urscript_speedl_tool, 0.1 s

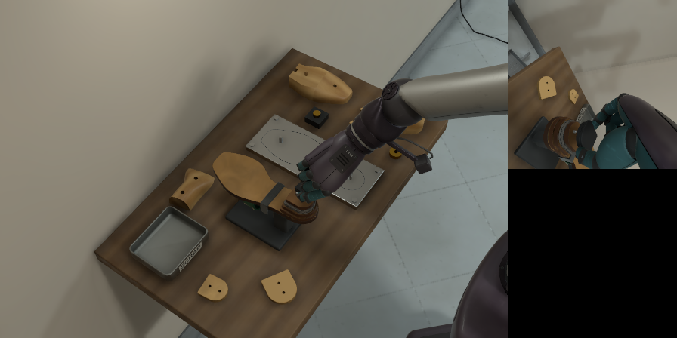R 51 970 675, -44 83 33, -59 1 -80, 18, tips 20 26 124, 14 72 125, 6 45 63, -10 43 56, -22 42 51. Camera 1158, -4 80 59, 100 5 0

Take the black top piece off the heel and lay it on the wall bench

speedl(in_tool([0.170, -0.085, -0.022, 0.01, -0.01, 0.08]), a=5)
rq_move(248)
set_thumb([0.000, 0.000, 0.000])
set_index([-0.007, 0.018, 0.003])
set_middle([0.000, 0.000, 0.000])
set_ring([0.000, 0.000, 0.000])
set_little([0.000, 0.000, 0.000])
